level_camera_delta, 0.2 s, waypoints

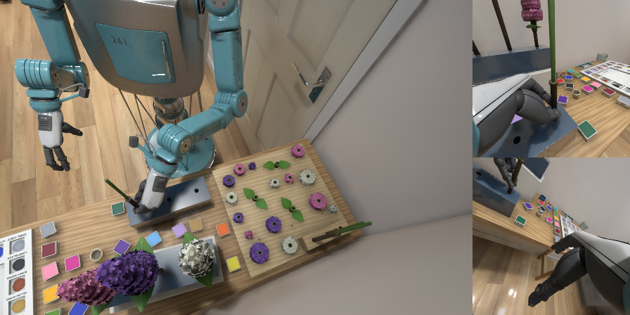R -431 651 324, 0 100 0, -6 0 -100, 96, tips 15 -12 123, 21 106 124, 4 106 125. L -214 653 163, -60 79 -16, -19 5 98, 0, tips 15 -37 124, 16 -58 125, 7 -45 63. Base. Camera 761, 9 89 44, 100 -10 0

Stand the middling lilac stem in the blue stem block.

L500512500500500500500t500501500i500499500m500500500 B500500500
